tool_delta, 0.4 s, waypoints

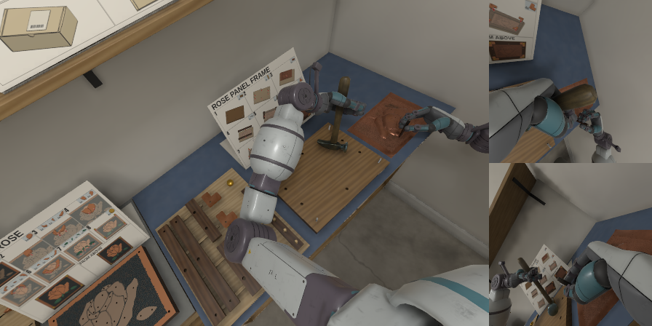R 482 720 551, -98 0 -19, -19 1 98, 4, tips 21 45 153, 29 70 155, 6 70 154. L 295 613 564, 95 18 -27, -5 -73 -68, 0, tips 19 -60 149, 30 -66 155, 5 -63 152. Base. Camera 1607, -14 84 53, 99 16 0

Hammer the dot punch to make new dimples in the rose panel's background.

R500500500500500500496t501515495i500491497m500493497 L493507501504499508500t504488495i499517493m501503499 B500500500
